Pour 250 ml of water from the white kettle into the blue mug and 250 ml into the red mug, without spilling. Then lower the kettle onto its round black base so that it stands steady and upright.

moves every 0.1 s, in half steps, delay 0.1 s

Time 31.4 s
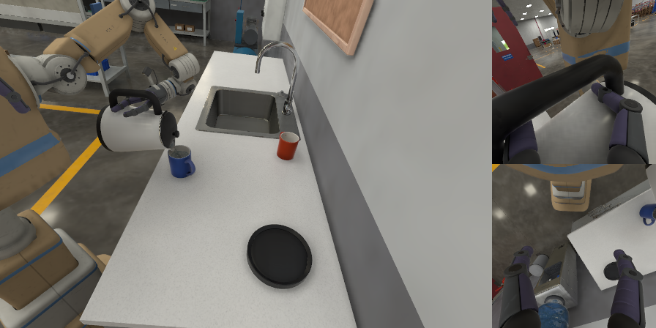C540 R404550317500600500557500582126t500426646i500574647e340504294 L411595409436515424428524565063t500536646i500456647e415536458

L452532504498500460500
L458532500498500460500
L464520500500500462500
L468508501500500462500e430484505
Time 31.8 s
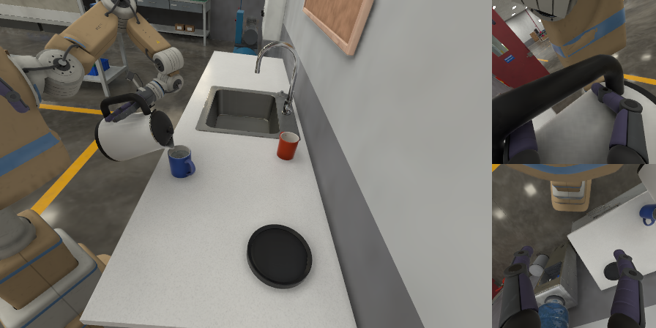C540 R403550317500600500557500582126t500426646i500574647e340504293 L402603410443528423437544563063t500536646i500457647e398539466

L474500503501500466500i500485496e436484501
L480498503501500472500e454486496
L488496503503500482500e474490495
hold
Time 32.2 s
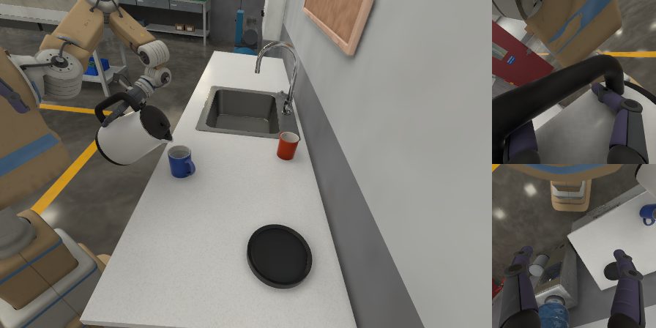C540 R403550317500600500557500582126t500426646i500574647e341504294 L397605410451539422448559562062t500536646i500458646e385537467

Li500483497
hold
L498494500502500498500i500482496
Li500483496
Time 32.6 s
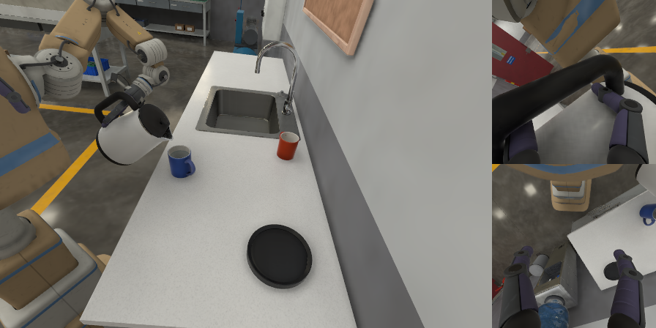C540 R404550317500600500557500582126t500426646i500574647e341504294 L397605411452540422450560562063t500536646i500457647e384537467

Li500483496
hold
Li500482496
hold
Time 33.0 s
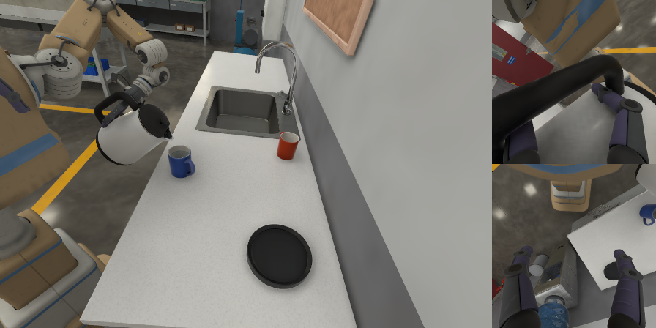C540 R404550317500600500557500582126t500426646i500574647e341504294 L397605411452540422450560562063t500536646i500457647e384537467

hold
Li500482496
hold
hold
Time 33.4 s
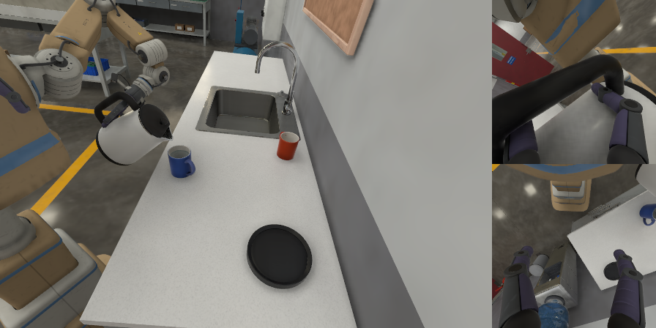C540 R404550317500600500557500582126t500426646i500574647e341504294 L397605411452540422450560562063t500536646i500457647e384537467

hold
hold
Li500482495
hold
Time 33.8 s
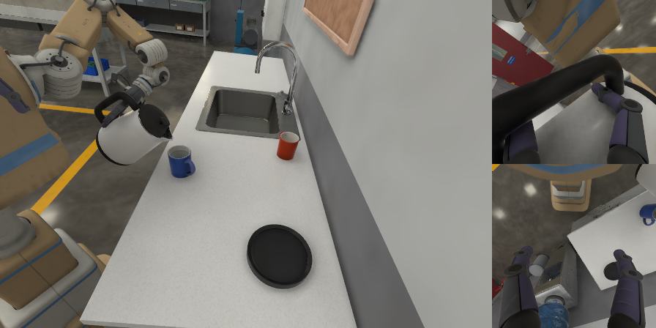C540 R404550317500600500557500582126t500426646i500574647e341504294 L397605411452540422450560562063t500536646i500456647e384537467

hold
hold
hold
hold
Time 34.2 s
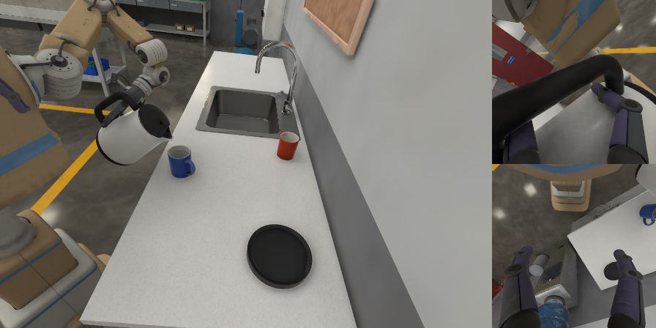C540 R404550317500600500557500582126t500426646i500574647e341504294 L397605411452540422450560562063t500536646i500457647e384537467

hold
Li500481495
hold
Li500480495
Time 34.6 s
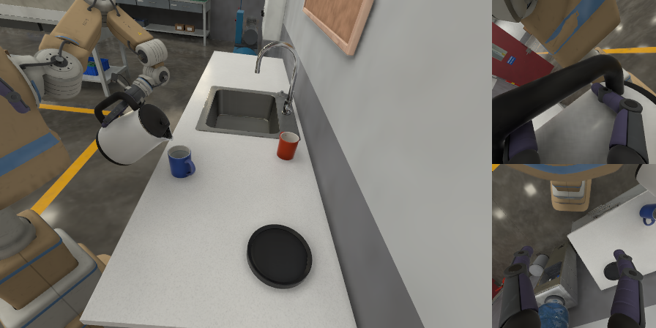C540 R404550317500600500557500582126t500426646i500574647e341504294 L397605411452540422450560562063t500536646i500457646e384537467

hold
hold
hold
hold
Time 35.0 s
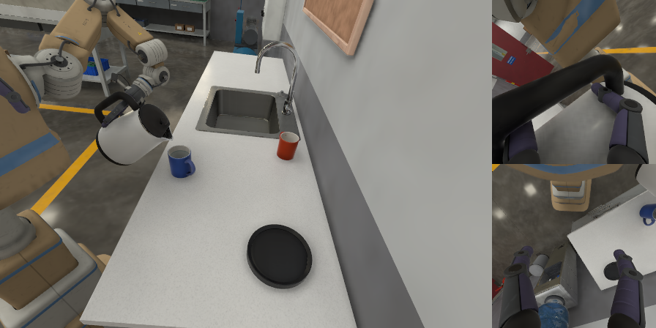C540 R404550317500600500557500582126t500426646i500574647e341504294 L397605411452540422450560562063t500536646i500457646e384537467

hold
Li500480496
hold
Lt500540494
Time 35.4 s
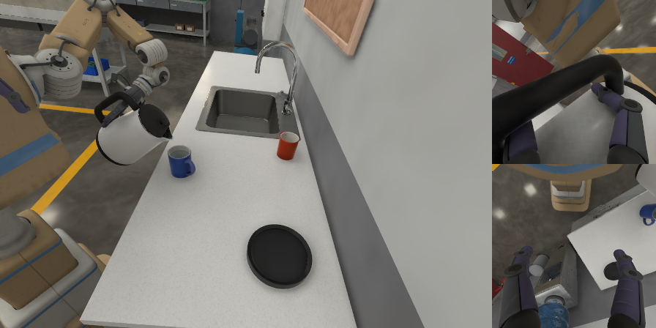C540 R404550317500600500557500582126t500426646i500574647e341504294 L397605411452540422450560562063t500536646i500457646e384537467

Li500481495
hold
L500488500i500482495
L506476500i500482495
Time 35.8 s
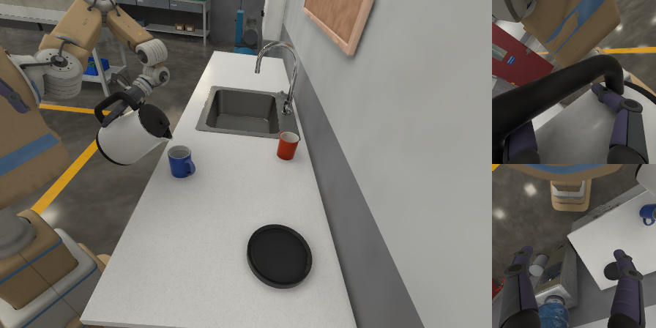C540 R404550317500600500557500582126t500426646i500574647e341504294 L397605411452540422450560562065t500536645i500455647e384537467

L516462499
L528448497502498496500i500483495
L542440494502492496500
L562434489500484496500
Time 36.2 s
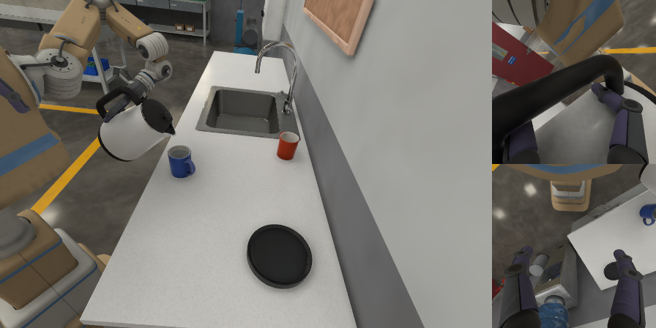C540 R404550317500600500557500582126t500426646i500574647e341504294 L400601411452540422450560562064t500536645i500455647e383535466

L578432487500478496500
L585440486500474496500
L594446488500470494500
L598454488500468494500
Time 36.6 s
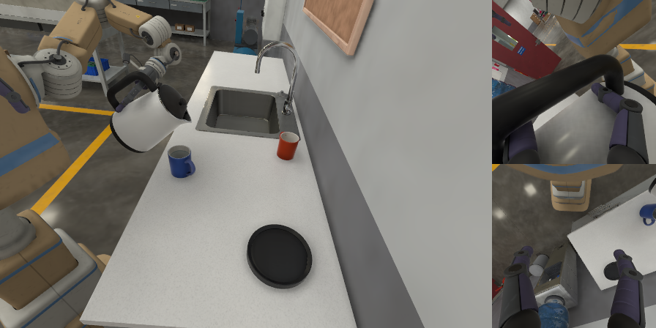C540 R404550317500600500557500582126t500426646i500574647e341504294 L416587408462540416442560555063t500536645i500456647e382540468

L598462490498470492500
L602468490500468492500
L602474492500468492500
L604478492502468492500
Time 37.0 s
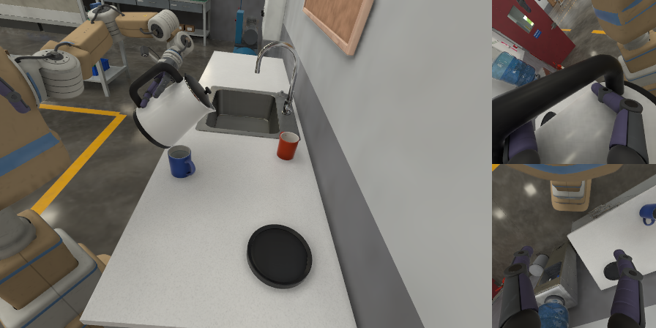C540 R404550317500600500557500582126t500426646i500574647e341504294 L437581406481539410433562541063t500536645i500456646e387551471

L604484492502468492500t500540495
L606490491502468492500
L604494492502468492500
L604498492504468492500
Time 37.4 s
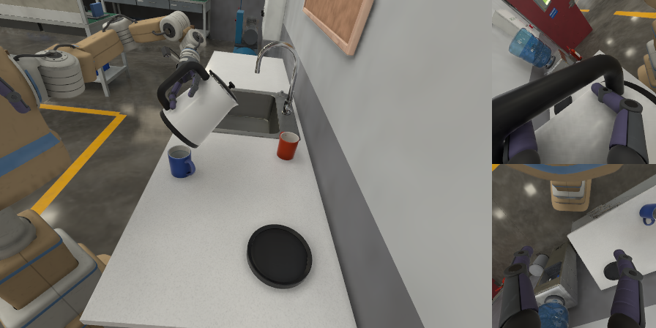C540 R404550317500600500557500582126t500426646i500574647e340504294 L460578404502538408428565525063t500536646i500456647e397557471

L602500490504466492500
L602504490504466494500i500481496
L604504488504466494500
L602508488504466494500
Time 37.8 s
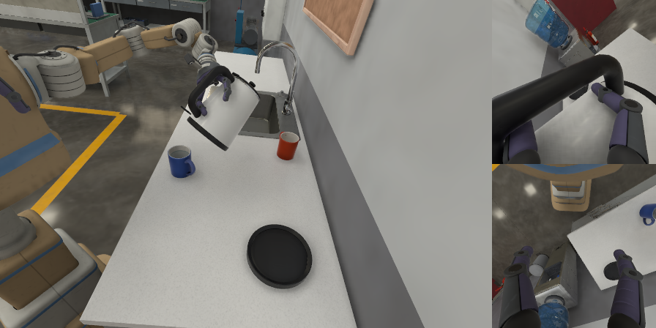C540 R404550317500600500557500582126t500426646i500574647e340504294 L482580402523537410426567509063t500536646i500456647e406561469

L602510488504464494500i500482495
L600510488506464496500
L600510488506464496500i500483495
L600512488504464496500
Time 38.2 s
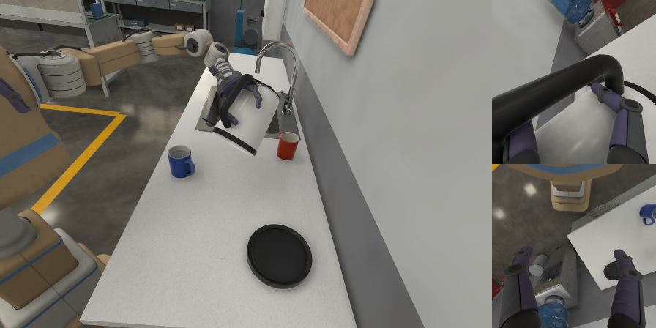C540 R404550317500600500557500582126t500426646i500574647e340504294 L505583400544537418428569492064t500536646i500456647e415563465

L600516490504462498500
L600518490504462498500
L600518492504462498500
L600522492504462500500
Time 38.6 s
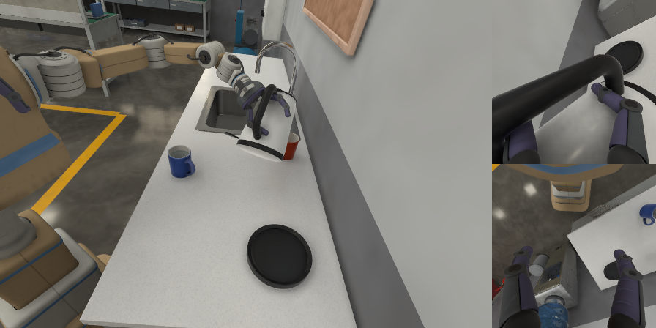C540 R404550317500600500557500582126t500426646i500574647e340504294 L524587398561537430431569477063t500536646i500456647e426565458

L598524494502462500500
L594530496502462500500
L588534500502462500500
L568536505504468500500
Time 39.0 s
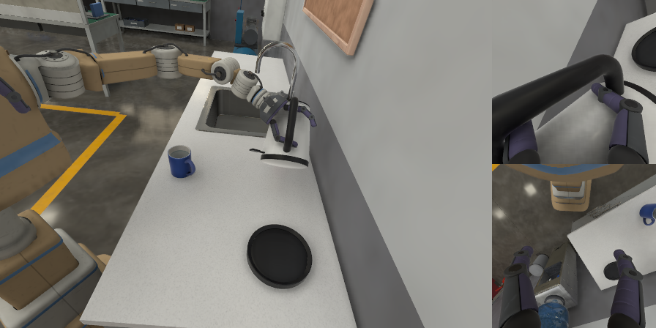C540 R404550317500600500557500582126t500426646i500574647e340504294 L549595397578536449441568457063t500536646i500456647e438568447

L550534506504476500500
L532526507504482500500
L518514505504488500500
L506502504
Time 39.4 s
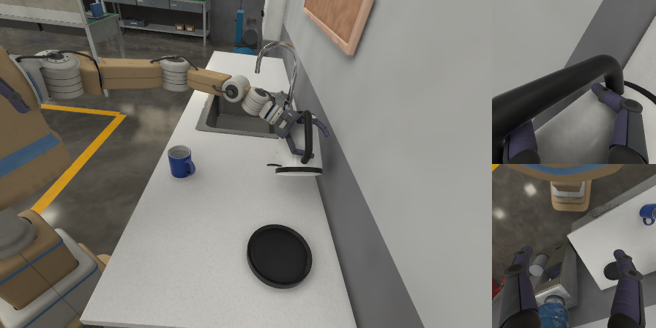C540 R404550317500600500557500582126t500426646i500574647e340503294 L561604398586536463449568448063t500536646i500456647e445573437

hold
hold
hold
hold
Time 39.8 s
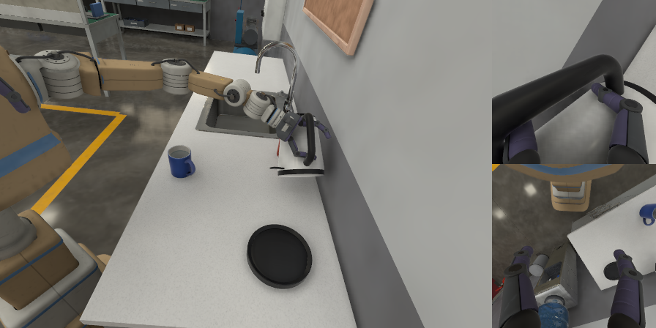C540 R404550317500600500557500582126t500426646i500574647e340503294 L563606399587535466451569447063t500536646i500456647e446574435

hold
hold
hold
hold
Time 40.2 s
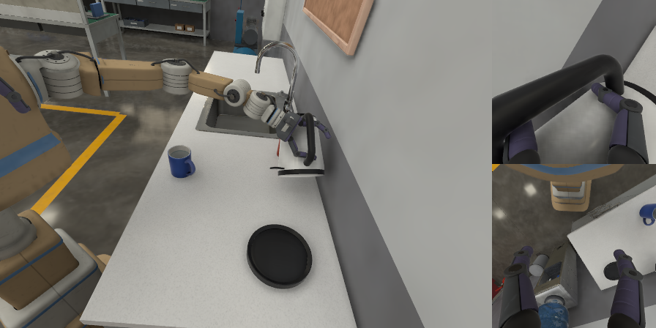C540 R404550317500600500557500582126t500426646i500574647e340503294 L563606399587535466451569447063t500536646i500456647e446574435

hold
hold
Li500481496
hold
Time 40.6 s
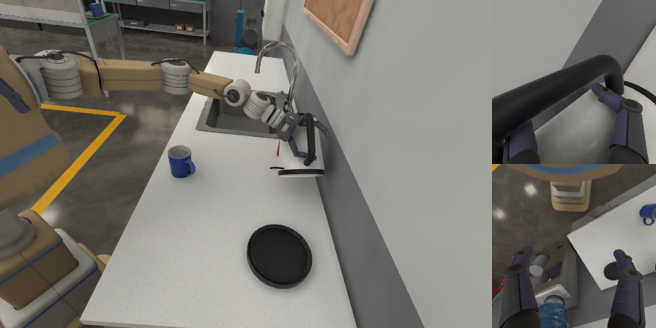C540 R404550317500600500557500582126t500426646i500574647e340503294 L563606399587535466451569447063t500536646i500456647e446574435

hold
Li500482495
Li500483495
hold
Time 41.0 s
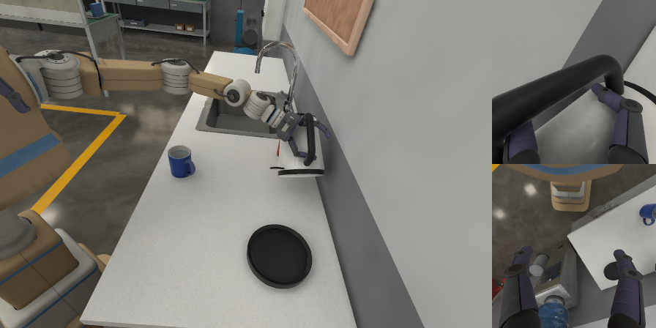C540 R404550317500600500557500582126t500426646i500574647e340503294 L563606399587535466451569447065t500536646i500455647e446574435

hold
hold
hold
hold
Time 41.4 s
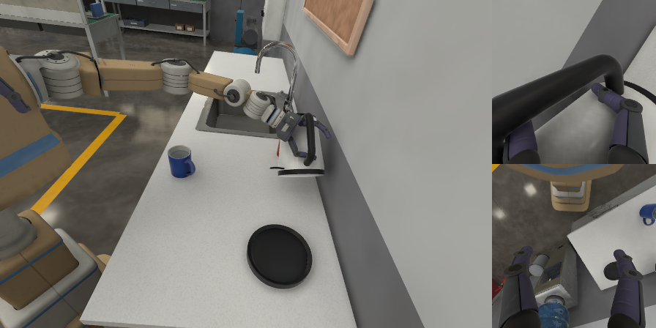C540 R404550317500600500557500582126t500426646i500574647e340503294 L563606399587535466451569447063t500536646i500456647e446574435

hold
hold
hold
hold
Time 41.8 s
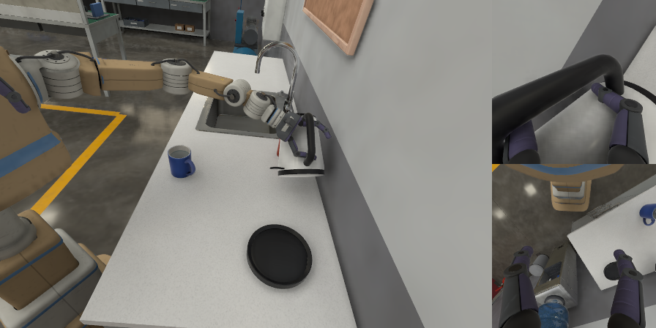C540 R404550317500600500557500582126t500426646i500574647e340503294 L563606399587535466451569447063t500536646i500456647e446574435

hold
hold
hold
hold
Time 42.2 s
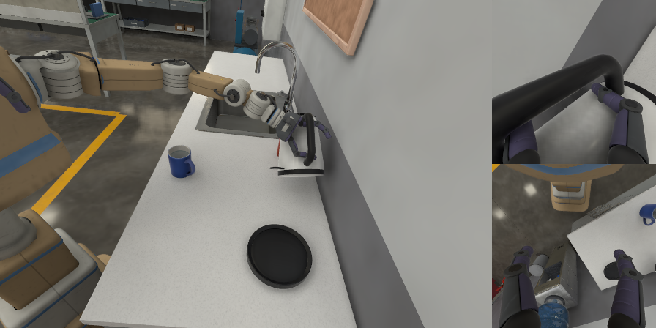C540 R404550317500600500557500582126t500426646i500574647e340503294 L563606399587535466451569447063t500536646i500456647e446574435

hold
hold
hold
hold
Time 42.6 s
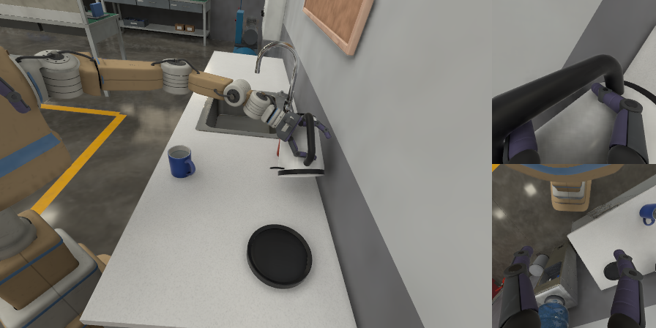C540 R404550317500600500557500582126t500426646i500574647e340503294 L563606399587535466451569447063t500536646i500456647e446574435

hold
hold
hold
hold
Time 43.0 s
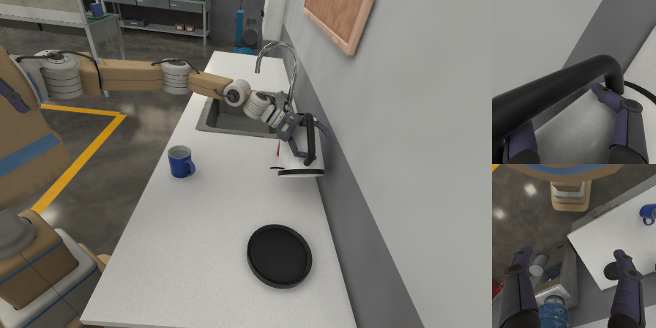C540 R404550317500600500557500582126t500426646i500574647e340503294 L563606399587535466451569447063t500536646i500456647e446574435

hold
hold
hold
hold
